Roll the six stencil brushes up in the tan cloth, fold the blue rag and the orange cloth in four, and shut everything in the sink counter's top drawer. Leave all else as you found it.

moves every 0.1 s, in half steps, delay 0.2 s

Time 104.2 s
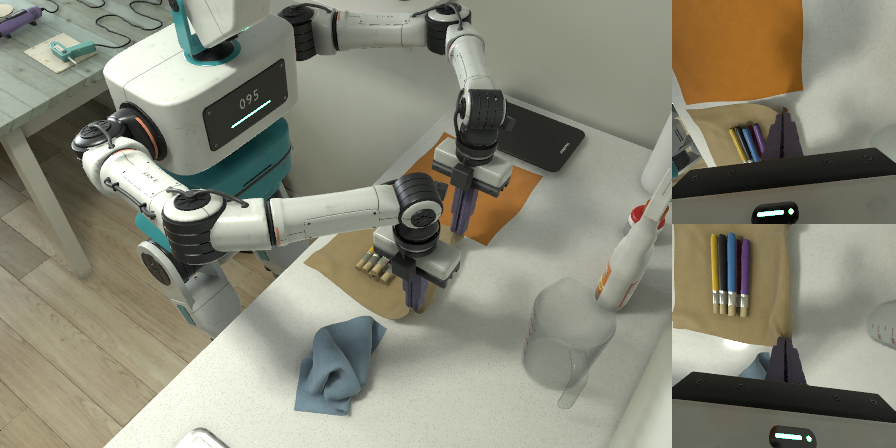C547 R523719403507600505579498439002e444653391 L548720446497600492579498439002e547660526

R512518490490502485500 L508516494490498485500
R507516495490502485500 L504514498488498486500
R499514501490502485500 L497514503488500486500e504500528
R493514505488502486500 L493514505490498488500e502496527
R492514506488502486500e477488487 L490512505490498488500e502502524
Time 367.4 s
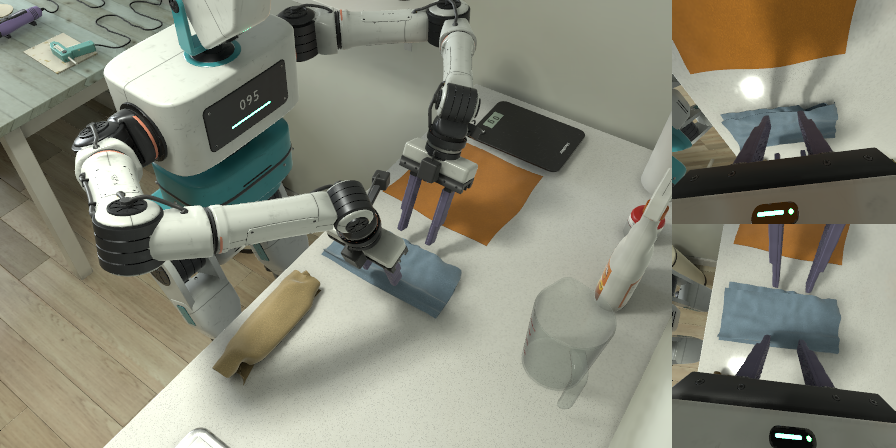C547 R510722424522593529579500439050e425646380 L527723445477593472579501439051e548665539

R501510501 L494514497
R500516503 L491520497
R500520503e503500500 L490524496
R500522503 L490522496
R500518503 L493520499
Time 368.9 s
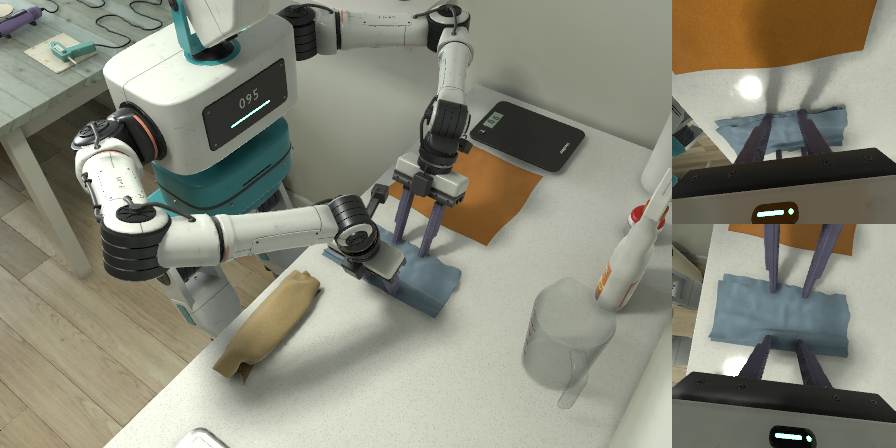C547 R510730424522593529579500439046e427649380 L525730444478593471579500439050e549668538

hold
R501504501
R501506501
hold
R501506501500500500490 L500506500501500501490
R501506501500500500490 L500508500501500501490
R501506501500500500490 L500508500500500500490
L500506500
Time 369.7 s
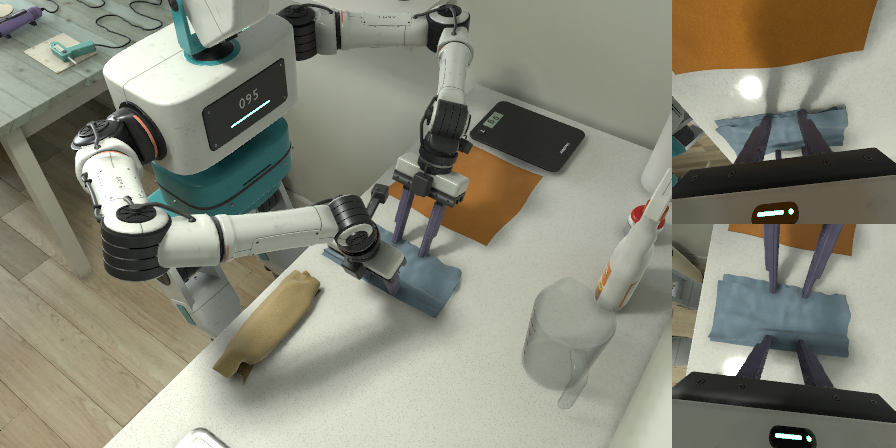C547 R510730424522593529579500439049e427649380 L525730444478593472579500439050e549668538

R500508500 L501506501501500501490
R501508499500500500490 L501506501501500501490
R501508499500500500490 L500506500501500501490
R500508500497500500490
R500508500497500500490
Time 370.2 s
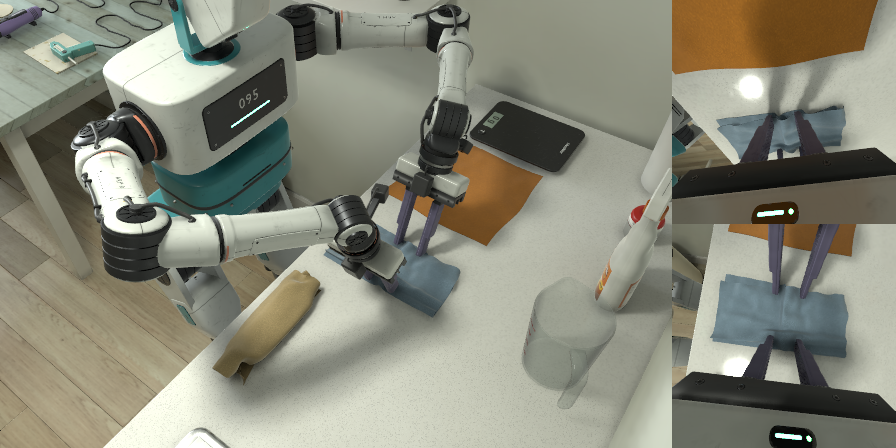C547 R510730425523593529579500439039e427649380 L525730444478593471579500439040e549668538

L499508501
R501508499500500500490 L499508501501500499490
R501508499500500500490 L500508503501500499490
R501508499500500500490 L501506501501502501490
R501508499500500500490 L501508501501502501490
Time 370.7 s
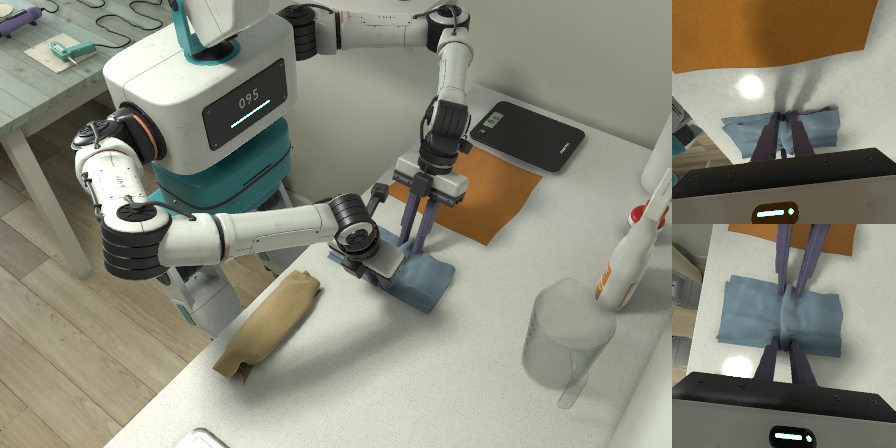C547 R510730425523593528579499439020e427649380 L524730444478593471579500439020e549668538

R500508500500500500503 L500508500501500501490
hold
hold
L501508501501500499503
hold
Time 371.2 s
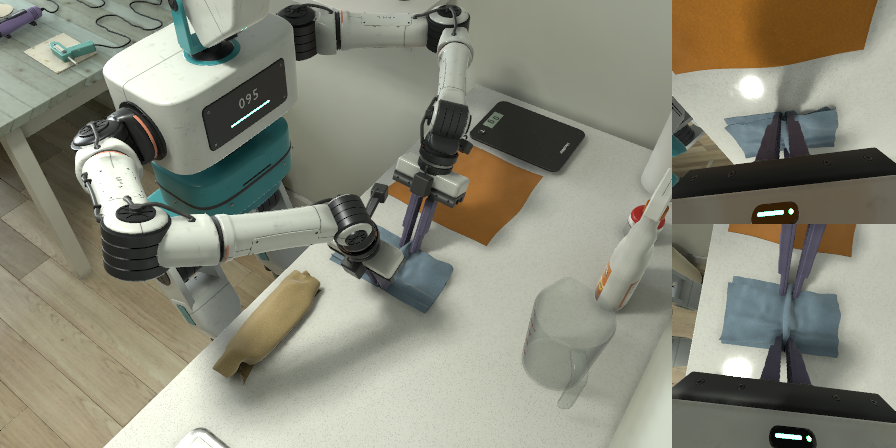C547 R510730425523593528579499439010e427649380 L524730444477593471579500439011e549668538

hold
L501508501501500501500
hold
hold
R500508500499500501493 L500508500501500501493
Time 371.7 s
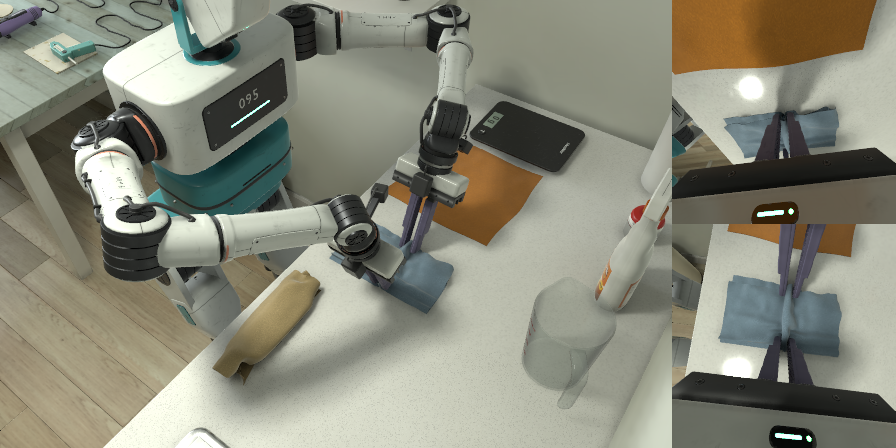C547 R510730425523593528579499439013e427649380 L525730444478593471579500439013e549668538

R500508500499500501493 L500508500501500501493
R500508500500498500493 L500508503500500500493
hold
L500508500503500500495
hold
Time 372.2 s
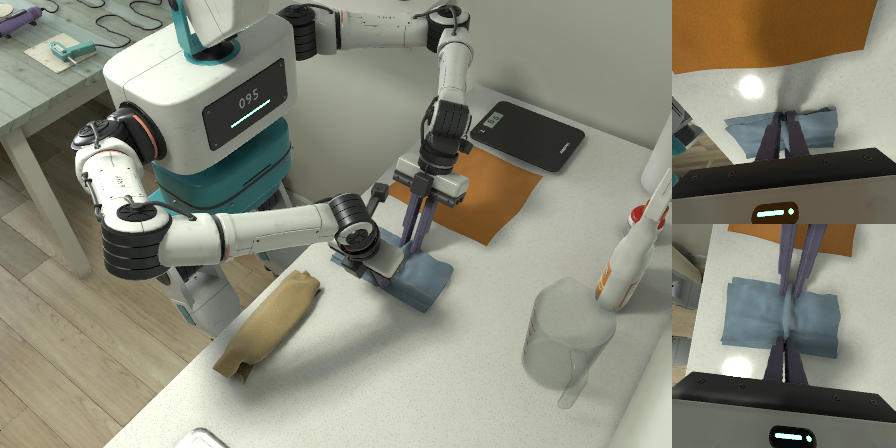C547 R510730425523593528579499439004e427649380 L525730444478593471579500439010e549668538

hold
hold
L501508501500500500490
hold
hold
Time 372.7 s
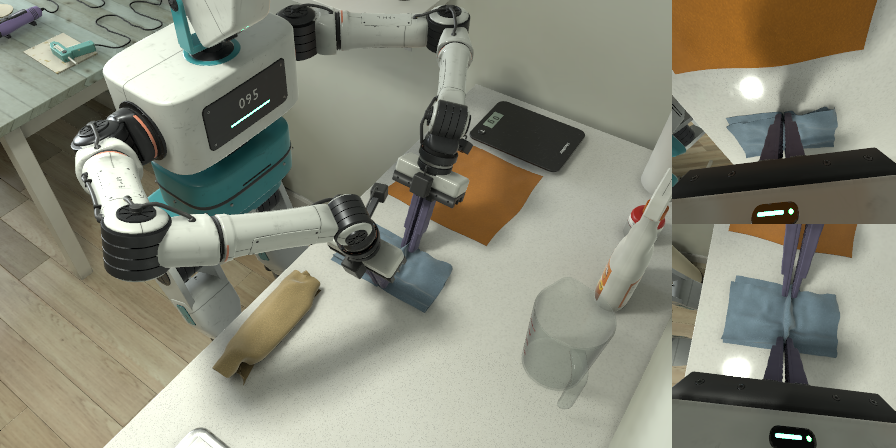C547 R510730425523593528579499439004e427649380 L524730444478593472579500439005e549668538

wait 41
R499500499500500503500 L500498500
R499488499 L499488501
R499472499 L499474501
R496462499 L500462500
R499460499 L501458499
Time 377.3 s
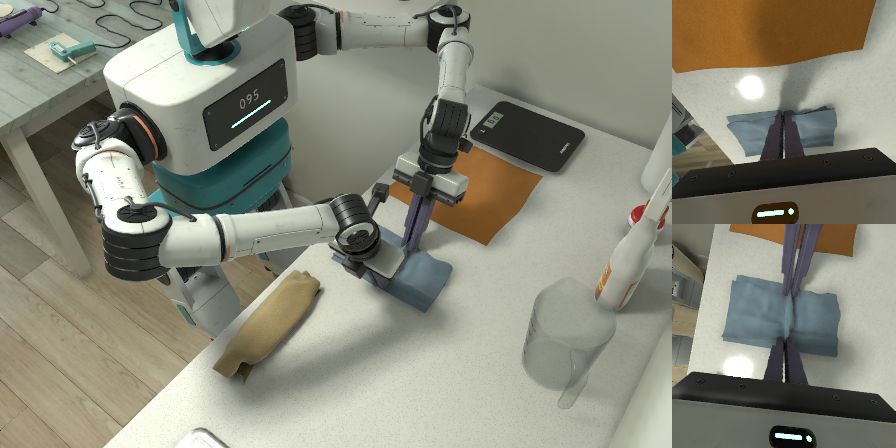C547 R510730425522593529579500439004e427649380 L524729444478593472579500439004e549667538

R501460496497500500500 L501460499501498499500
R503462494 L504462496500498497500
R504460496499500499500 L506462497
R505460494 L507460495497500497500
R504462493499502499500 L507460495
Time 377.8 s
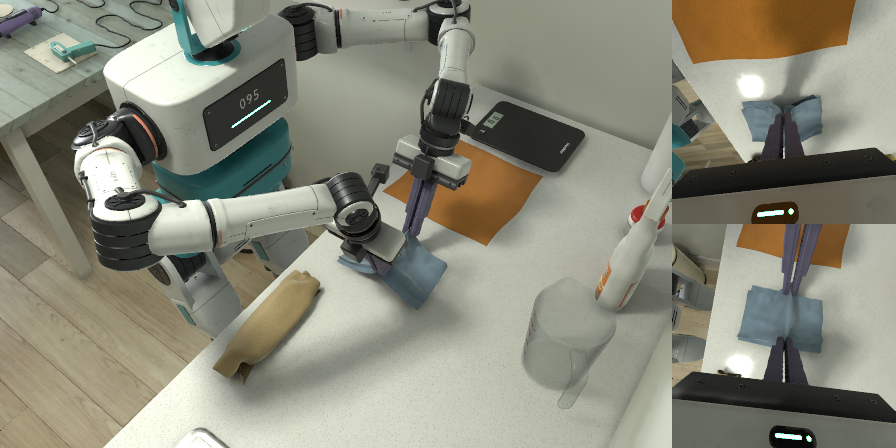C547 R510719424522594527579499439004e425644381 L525719444479594472580499440004e548663537

R504462496497502497500 L507460495499498499500
R505460494 L507462495499498499500
R507462493499502499500e497478509 L508462494498498496500
R508464491497502497500 L510464493
R511464488 L514466491497498497500
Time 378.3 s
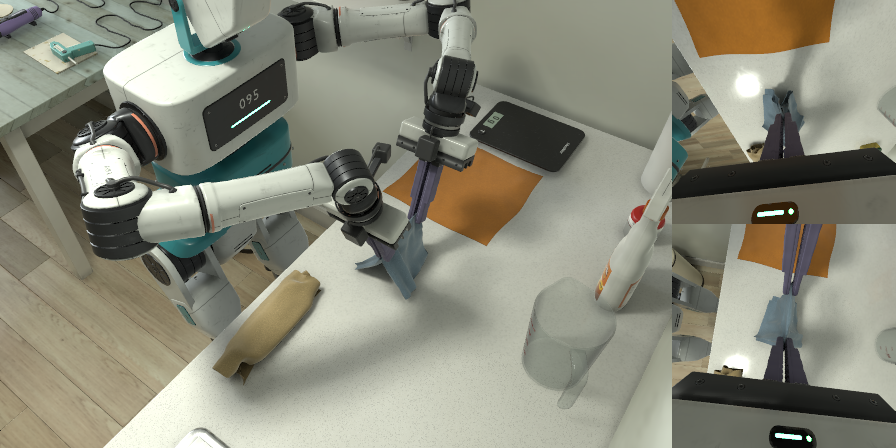C547 R512707423524593526579497438004e424640382 L526707443481593469580497440004e548658537

R515466487497500497500 L518466487496498496500
R518468487496502496495 L521468486498498496500
R518468484 L521468486498498496500
R515474487497502497500 L517474488
R511484491 L512482492498498496500
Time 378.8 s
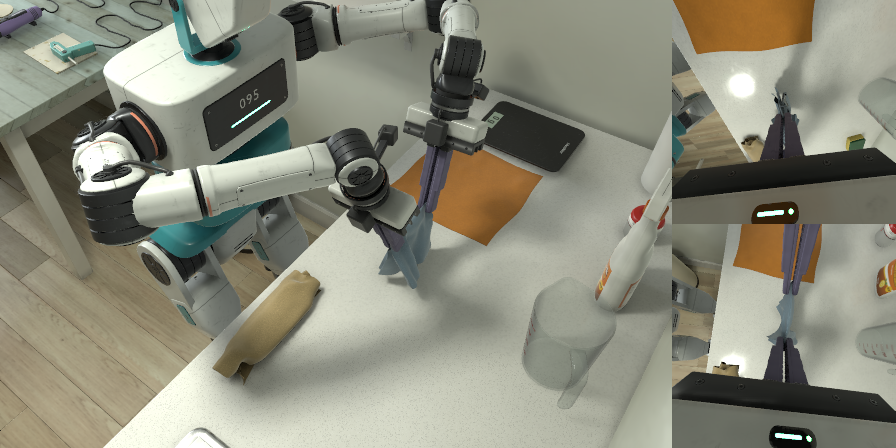C547 R515698419528593523578493437004e424636384 L530698439484593467581493442004e547654534

R505492494499500499500
L501498499
hold
hold
hold
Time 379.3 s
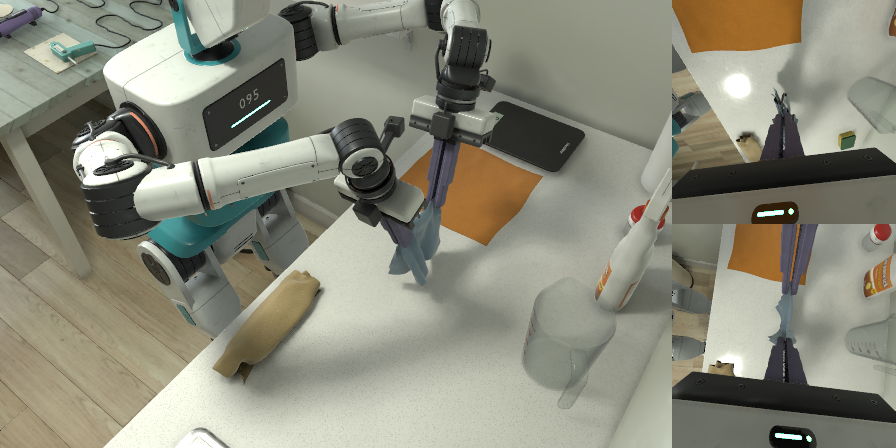C547 R518693417529593522577491437003e425635385 L533693437487593466581491443004e546652532

hold
hold
hold
hold
hold
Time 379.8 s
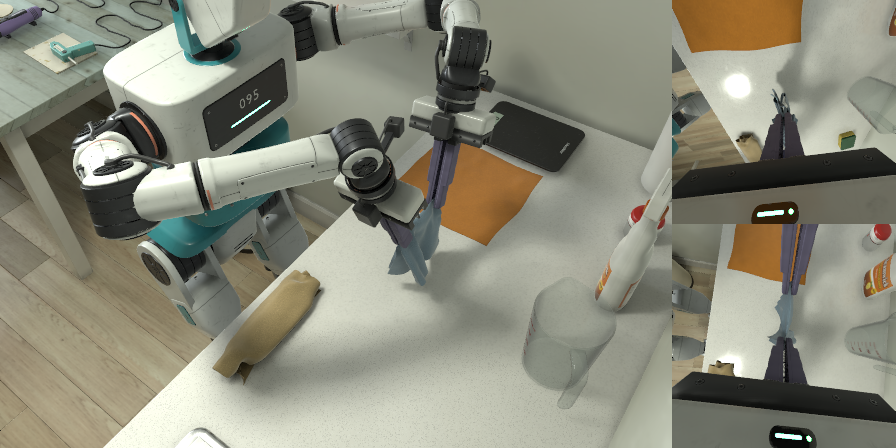C547 R518693417529593522577491437003e425635385 L533693437487593466581491443004e546652532

hold
hold
hold
hold
R500502492497502497500 L501502493499500499500e499494499
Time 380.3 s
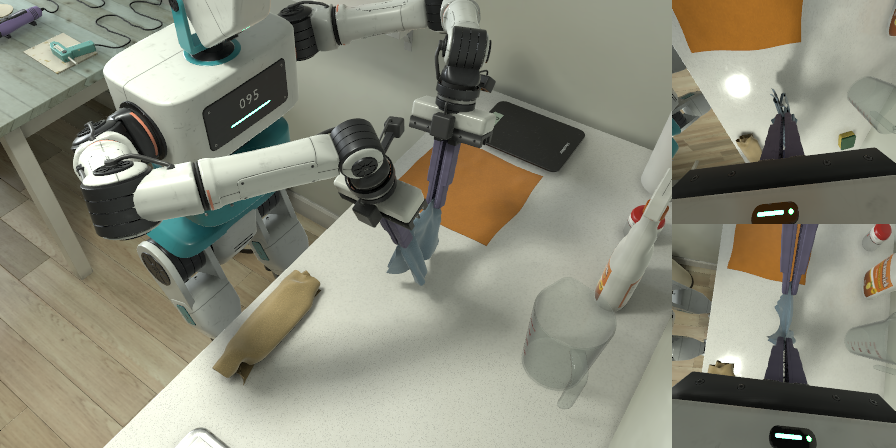C547 R518693417529593522577491437003e425635385 L533693437487593466581491443004e546652532

R501508482496502496500 L501506482496498496500
R500512473494504492500 L500512473494496492500
R499516472493506490500 L499518472493496490500
R496520477493504490500 L495520476493496490500
R494524486493504490500 L492522485493496490500
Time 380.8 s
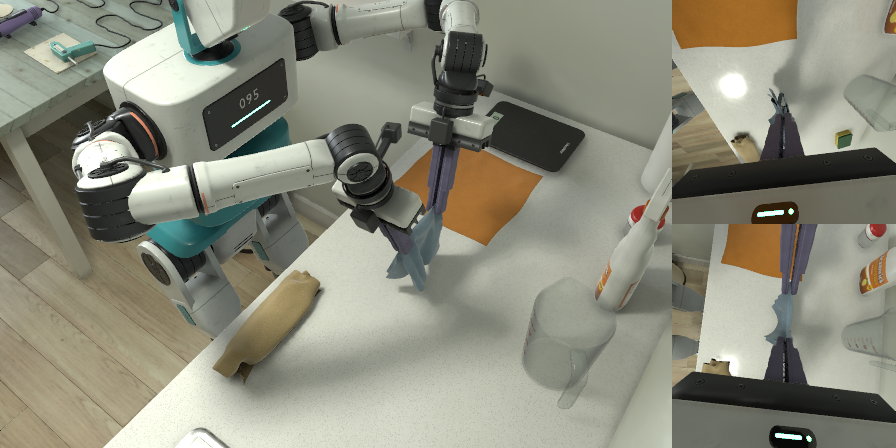C547 R518695414533593519575486436003e422635384 L533695434490592463582487444004e546652531

R490528496494504492500 L490526493493496490500
R487528505494504492500 L489528503494496492500
R486528512 L486528512496496496500
R484526518497502497500e487494499 L485528516497498497500
R484528518e492494500 L485528519
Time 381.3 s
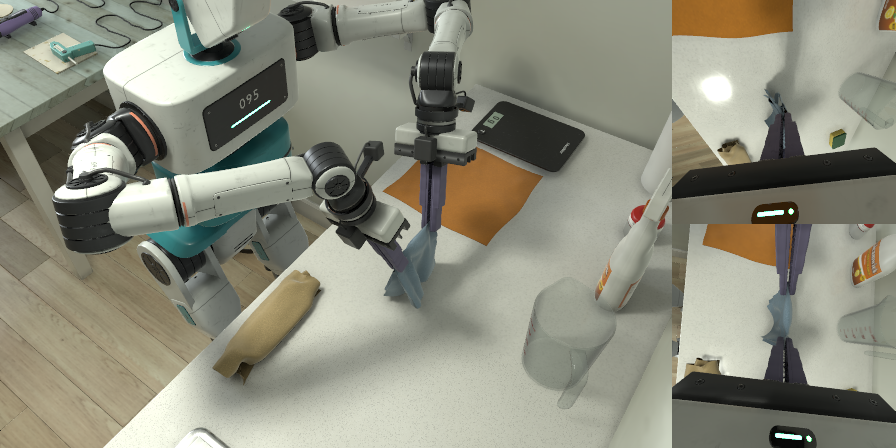C547 R516702411541590511571476434003e416636381 L531702430500590457582476448004e547654532

R484526520499500499500e493498499 L484528520499500499500
R484526520500500497500e494500497 L482528522
R484526520 L484526523499498499500
R484526520499500499500 L484526520
R484526520 L484526520500500497500
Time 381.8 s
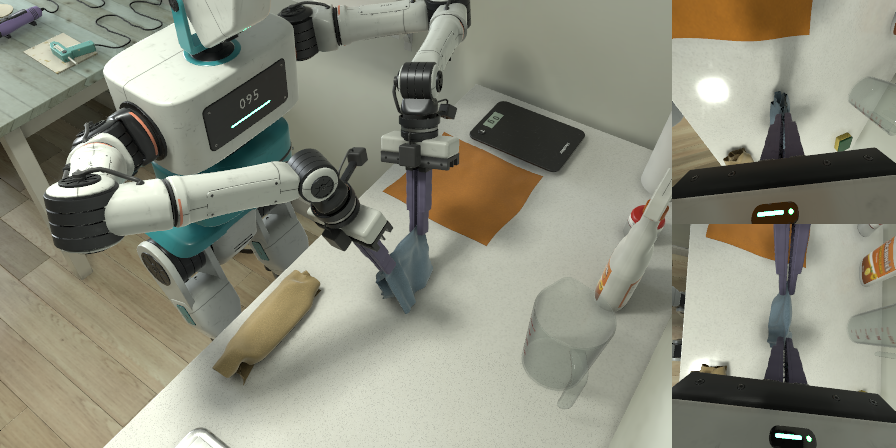C547 R511710416544589509570473434003e414635381 L526710436502589455582473450004e548657537

R482524522 L484524523
R481524523500502500500 L483524525
R481524523 L481524523
R480522522 L481524523
R480522522 L481522523
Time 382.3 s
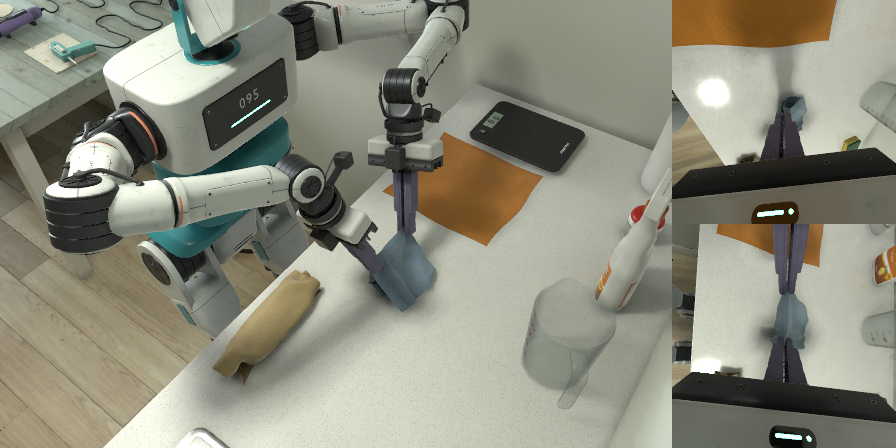C547 R506717422544589508569472434003e414635380 L522716442503589455582472450004e548660542

R481522523 L480522525
R480522525 L480522525e501504517
R478522523 L480522525e501504517
R478520523e506496505 L478520523e499506513
R478520523e506496505 L480520525501500501500e500506511
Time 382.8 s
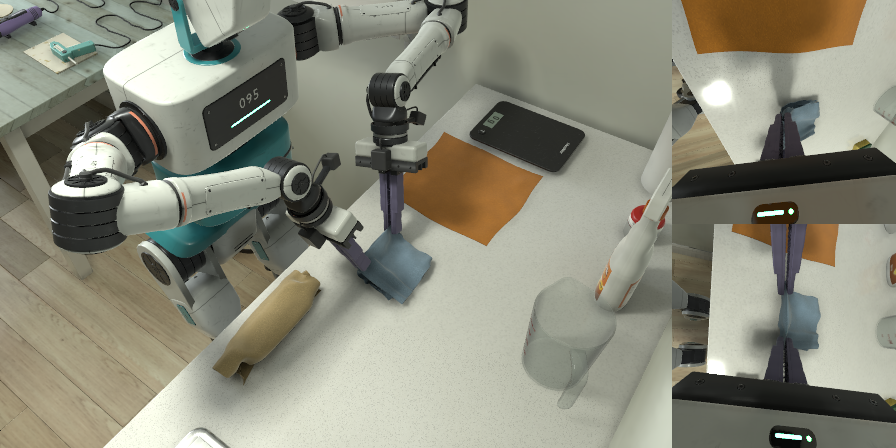C547 R501723429544589508569472433003e415636381 L516723449503589455582472451004e548662546

R477518525501498501500e506498503 L478518526
R477516522e507502501 L477516525501500501500
R481514518 L481514521
R485510513 L486510515
R493506507 L493506507
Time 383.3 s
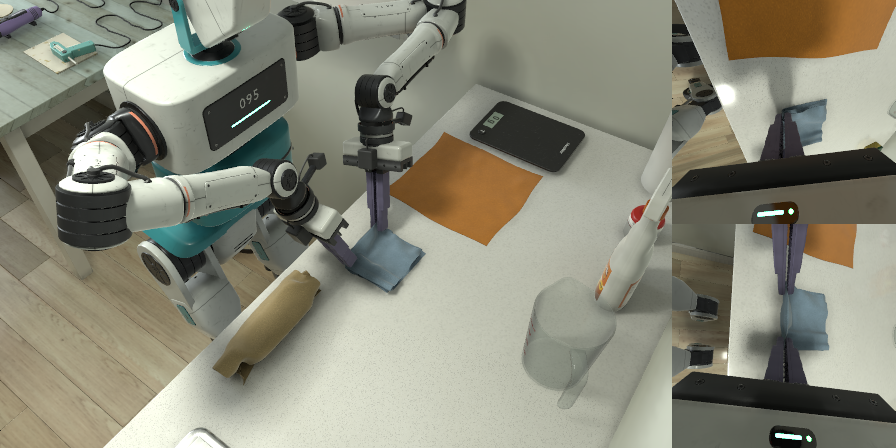C547 R495728435544589509570472434003e417635381 L510728455503589455582472450004e548664549

hold
hold
hold
R497500500500500503510 L499500501501500501510
R494500503 L496500504503502503509
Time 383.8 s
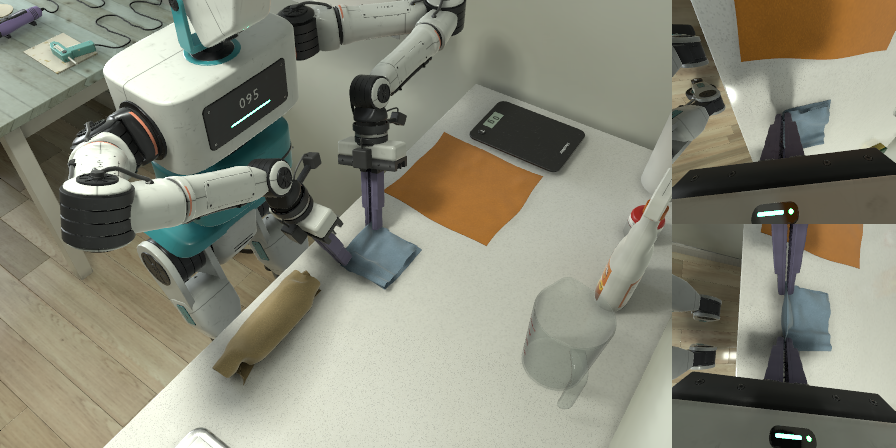C547 R493729437544589509570473434003e418636381 L508729457502589455582473450004e548664550

R492500506503498503500 L495498506503502503500
R489498506504498504519 L492498509502502504518
R489498506503498506500 L489498509503502506500
R490496507503498506507 L490498507504502504516
R489494506503498506500 L490494507504502504500
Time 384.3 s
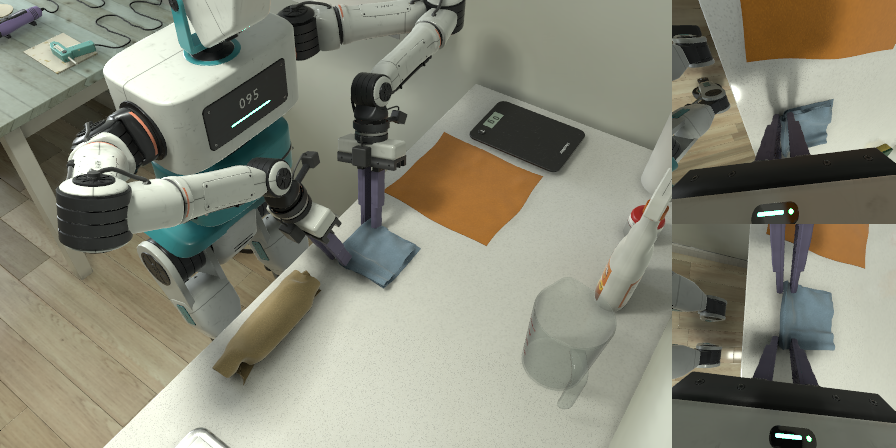C547 R491729439541590512571476434022e417636381 L506729459499590457582476448013e548664551

R487490505504498504500 L490490510505502507518
R486486506505496507500 L493484513505504507500
R487480505505496510504 L496480513507504507500
R496474502505496510500 L502474513509504505500
R503470497503496508500 L510470512509504505503
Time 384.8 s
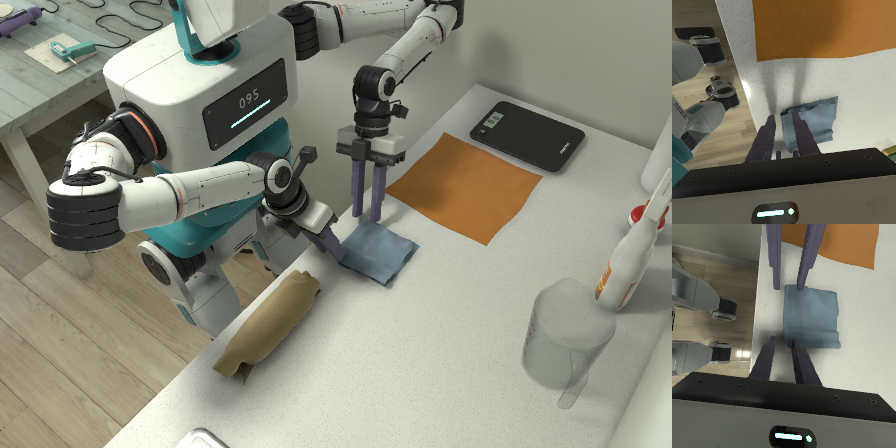C547 R487727440535592516574483435033e414635381 L504726462493592461582483445031e548663552

R508468497502498510500 L519468512510502504500
R514466499500498508500 L526466513510502501500
R523472505502498507500e522488515 L536472520508502500500
R533480512500498506503 L546480527508502500500
R543486518502498504500 L556488533508502500500
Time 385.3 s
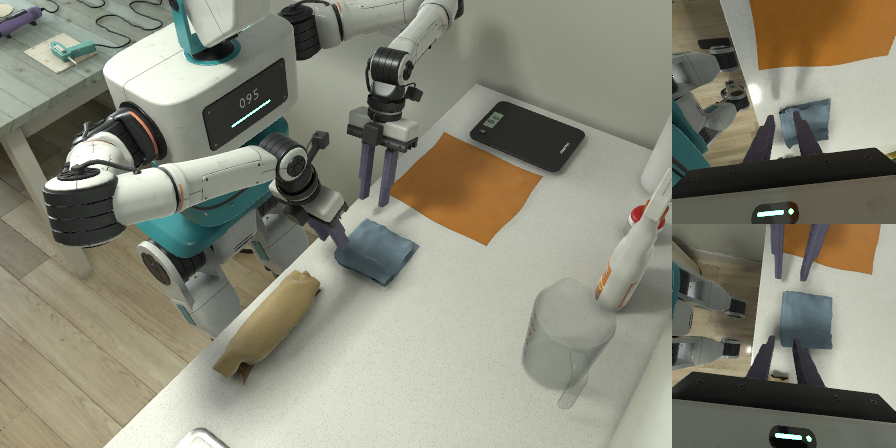C547 R489718440527594519577491437033e414634382 L509718466489595470581491442034e547659554

R549490521503498503504 L562490539507500498503
R549492521 L564492540507500498500
R549492524 L564492540508500497504e490498532
R550492525503500500500 L561492540508500497500e490496529
R552492524 L562492539507500495505e490498526
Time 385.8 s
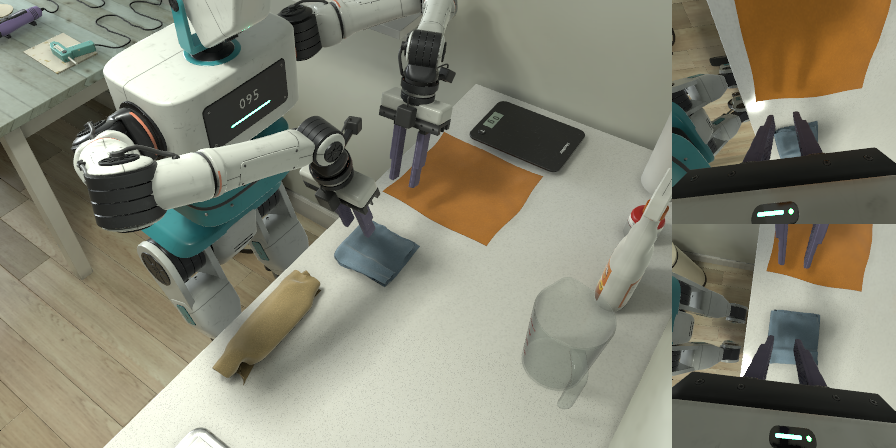C547 R502714445523595521578494438037e426633387 L525714476489597477580495441034e544660564

R550492522501500501500 L564492540508500497500
R548492522501500501503 L561490540507502498500
R540494518503500500500 L549494532506502497500
R527496515 L535496521
R513498507 L517498511
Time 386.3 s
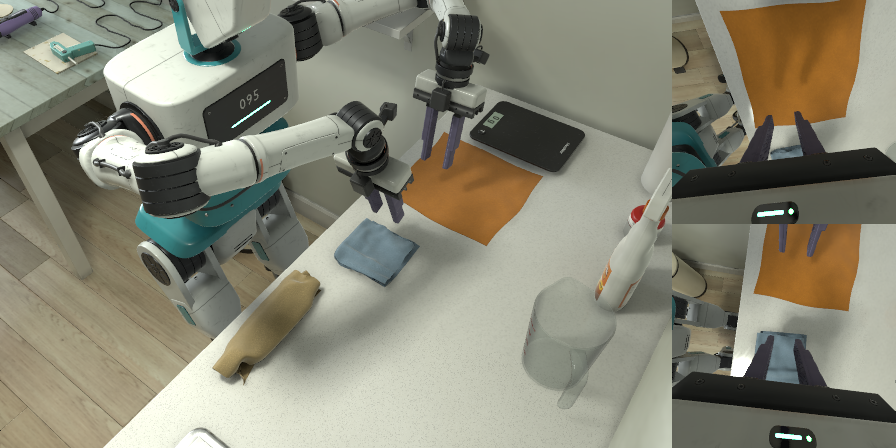C547 R515712452522595523579497438037e438635394 L542712487491598483580497439039e542660571

L504500504503498500500
L500500500
hold
hold
hold
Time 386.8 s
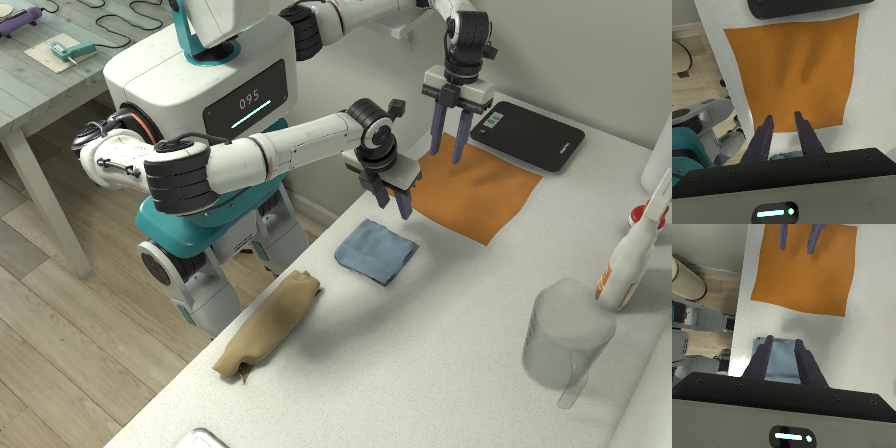C547 R518712453522595523579497438040e441636396 L545711489492598485580497440039e541660572

R510504507 L512504508501500499500
R520508513 L526508519
R532514521501498501500 L539514531504502498500
R539516525 L550516538506500497500
R543518527501500501500 L552518541508500497500
R543518527e538514538 L552518541508500497500
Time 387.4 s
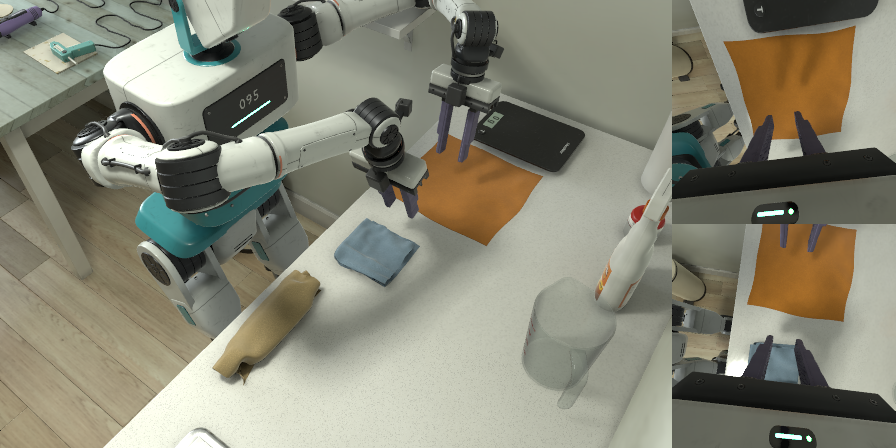C547 R522713456521595524579498439040e446638399 L551713493493599487580498439039e541661574

R543518527500500500500 L552518541507500495500
R542518528 L554518542507500495500
R542518528501500501500 L552518541507500495500
R543518527 L551518539507500495500e499498501
R533514523 L542514531506500497500e500496500
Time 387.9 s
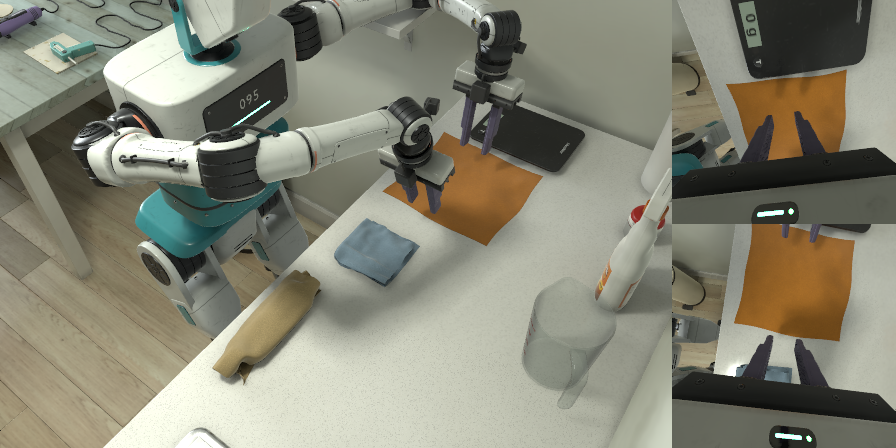C547 R534719463520595525579499439040e456643409 L565718504496600493579499439039e539663577

R523508516 L529508522504500498500
R513504507501500499500 L513504512
L504502504
hold
hold
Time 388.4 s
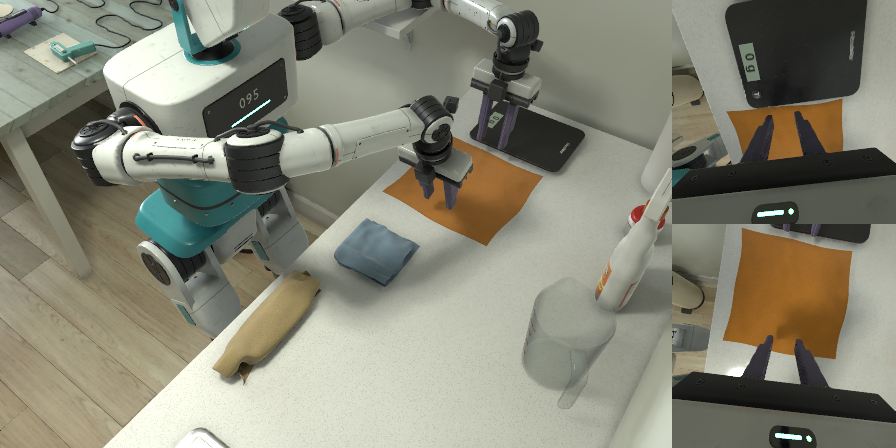C547 R542722469519595526579501439040e463648418 L575721511497600498579501439039e539663577

R497506500 L499506499
R494512500 L497514500500502500500
R489520500500502500500 L494522503
R486524501500504503500 L493526502500504500500
R486526503500504503500 L493526502
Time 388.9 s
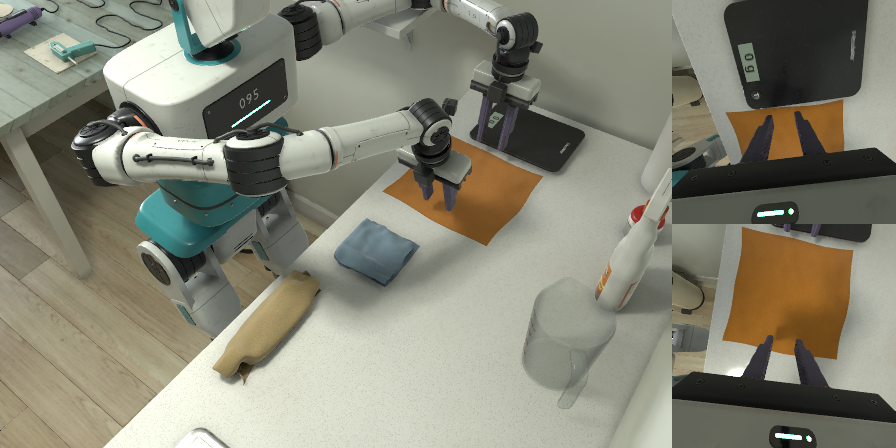C547 R541723469519595526579500439040e462649417 L575723511497600498579501439039e539664578

R489524503 L493526502500504500500
R492520500500502500500 L496522502
R496516499 L497520503
R497512503 L499516504
R497508503 L499512504
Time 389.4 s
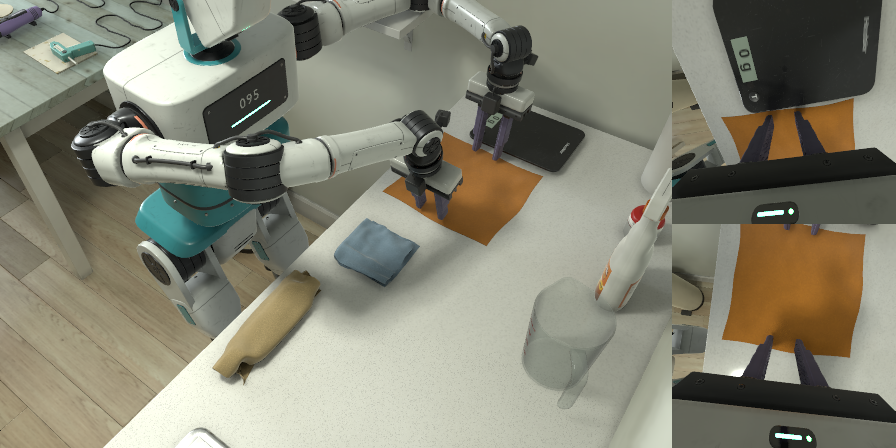C547 R538730469519595525577501437040e462650415 L573730511497600498577501436039e539665579

R499498501 L499496501
L500496503500500500500
hold
L499496504
hold
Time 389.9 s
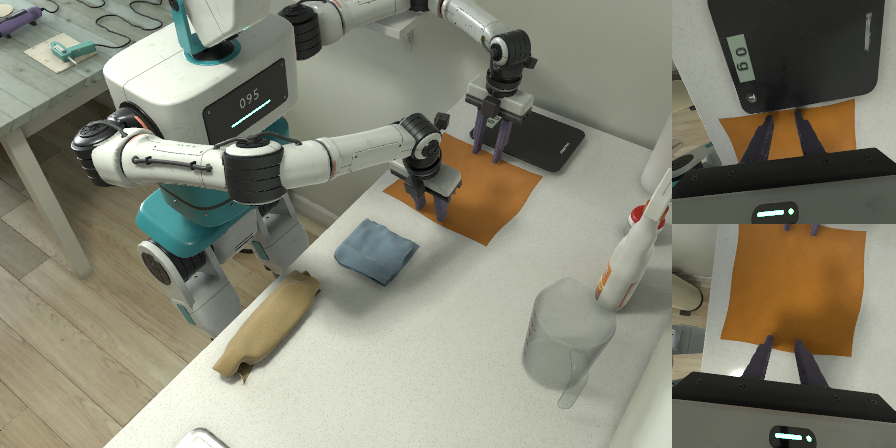C547 R538730469519595525577501437040e462650415 L573731511498600498577500436039e539665579

L500500503500500500500
hold
L499500504
R500496503 L500496503
R500494503 L500492503
R500490503 L499490504
R502488504500498500500 L499484504
R503486503 L500484503500498500500
hold
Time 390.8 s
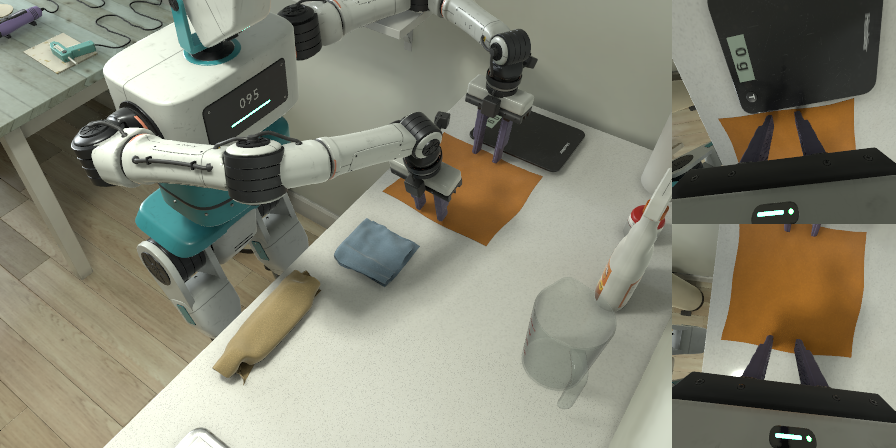C547 R538730469519595525577501437040e462650415 L573730511498600498577500436039e539665579

L501500501
hold
R501502501 L500504500
R501506501 L500508500
R501508501 L500508500
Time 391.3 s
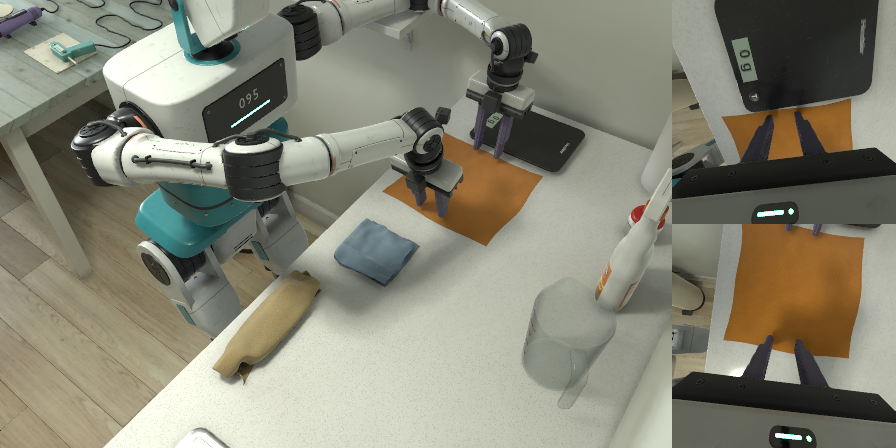C547 R538728469519595526578501437040e462650415 L574728511498600498577500437039e539665579

R501508501500500500487 L500508500500500500488
hold
hold
hold
hold
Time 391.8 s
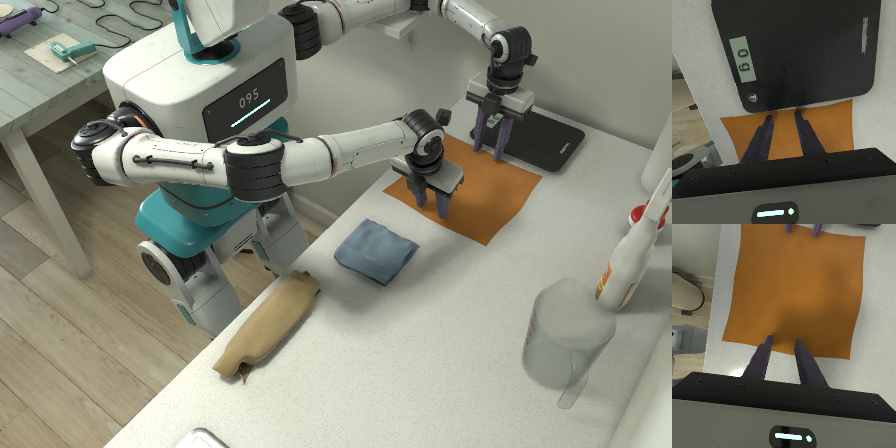C547 R539729470519595526578501437040e462650416 L574729511498600498577500437039e539665578

R500502500 L499502501
R501504501500500500487 L499504501500500500487
L500504500
hold
R500504500 L500502500
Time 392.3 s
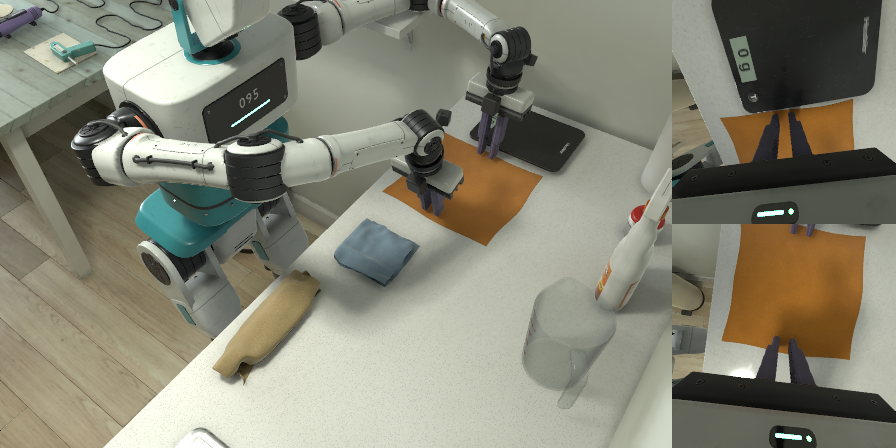C547 R539729470519595526578501437014e462650416 L574730511498600498577500437014e539665579

R501506501 L500504500
hold
hold
R499500501500500500486 L500502500500500500486
hold
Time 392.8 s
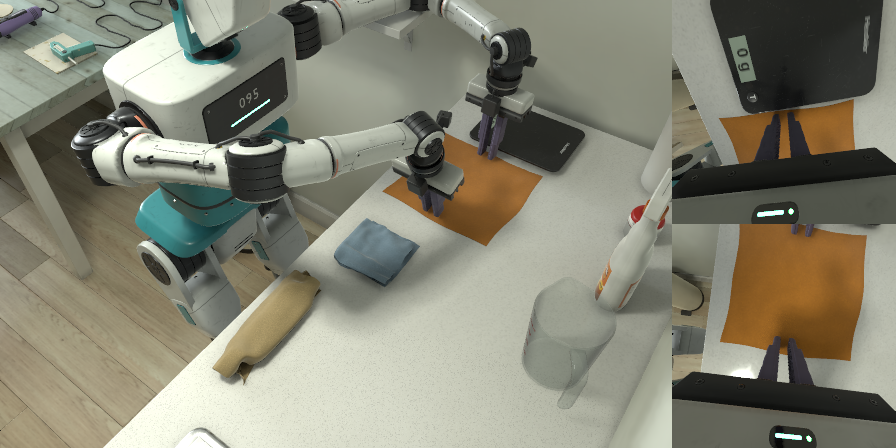C547 R539730470519595526578501437014e463651416 L574730511498600498577500437014e539665579

R500500500
hold
L499500501
hold
hold
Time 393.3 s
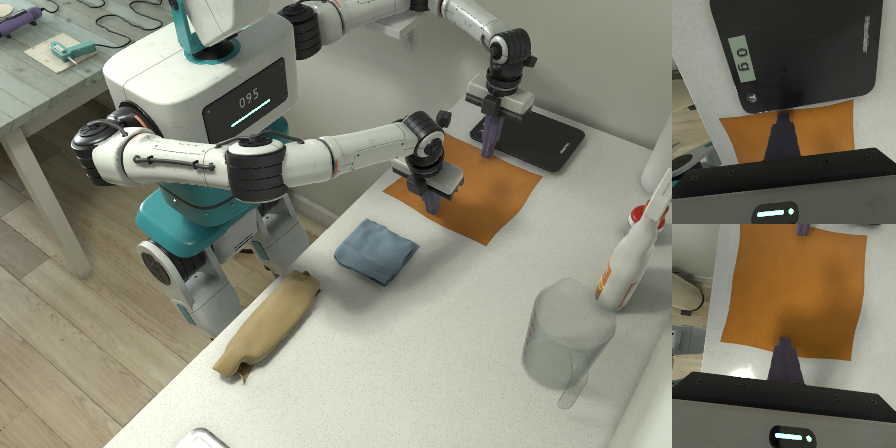C547 R539730470519595526578501437000e463651416 L574730511498600498577500437000e539665579

hold
R500498500500500500510 L500500503503500500510
R500496500500500500515 L499498501504500498515
R499494499 L499498499506500497500
R499494499501502499525 L499496499508500494525
R500496497 L500496497510500493500
R498494496501500499510 L500494500508500494523
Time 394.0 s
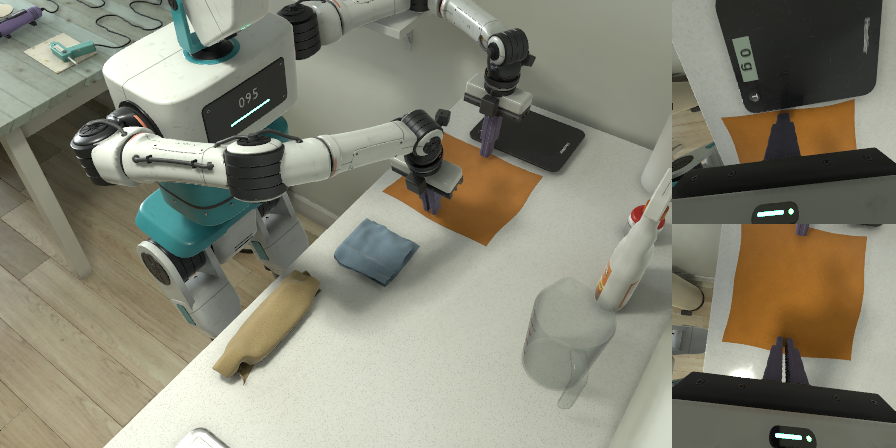C547 R539729470519595526578501437016e462651416 L573730512500600501578501437001e539665578

R496492499501500499500 L499494501508500494500
R497494500501500499505 L497496500507500493505
R499496499 L499498499507502493500
L500498500506500497500
hold
